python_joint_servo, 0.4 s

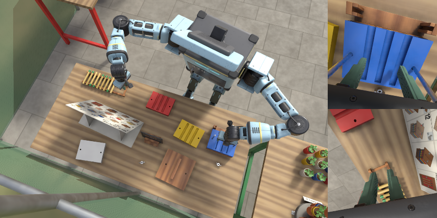R joints 120 74 -97 112 -85 93 -52, 417 -398 220, 0 0 -100, 100 0 0, 20. L joints 119 66 -120 127 -99 70 -108, 369 302 94, 1 -2 -100, -19 98 -2, 62. Torso joints 470. Base. Camera 792 177 1540, -27 -20 -94, -53 85 -3
right.servo_j([2.096, 1.292, -1.697, 1.960, -1.490, 1.624, -0.909])
right.gripper.move(0.020)
left.servo_j([2.075, 1.150, -2.091, 2.208, -1.723, 1.220, -1.883])
left.gripper.move(0.062)
torso.move(0.470)
base.move(0.000, 0.000, 0.000)

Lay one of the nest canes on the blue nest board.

left.servo_j([2.190, 1.191, -1.992, 2.247, -1.571, 1.368, -1.913])
